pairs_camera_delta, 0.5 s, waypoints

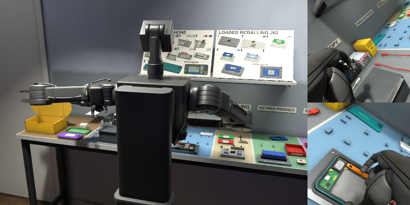R 123 227 1559, -25 94 22, 29 -14 95, 39, tips 13 4 96, 12 75 98, 6 36 62, -8 34 56, -18 33 50. L -304 73 1607, 33 89 31, -71 45 -55, 39, tips 12 -4 96, 12 -74 97, 5 -36 62, -8 -33 55, -18 -33 49. Base. Camera 667, 0 -96 -26

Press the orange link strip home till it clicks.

R: position x=+3 y=-6 z=-3 rotation rx=-0.1 ry=+0.0 rz=+0.0 grip=-1 thumb thumb_x=+0 thumb_y=+0 thumb_z=+0 index index_x=+1 index_y=+0 index_z=+0 middle middle_x=+0 middle_y=+0 middle_z=+0 ring ring_x=+0 ring_y=+0 ring_z=+0 little little_x=+0 little_y=+0 little_z=+0 | L: position x=+0 y=+0 z=+0 grip=+1 thumb thumb_x=+0 thumb_y=+0 thumb_z=+0 index index_x=+0 index_y=+0 index_z=+0 middle middle_x=+0 middle_y=+0 middle_z=+0 ring ring_x=+0 ring_y=+0 ring_z=+0 little little_x=+0 little_y=+0 little_z=+0 | base forward=+0 left=+0 turn_left=+0.0
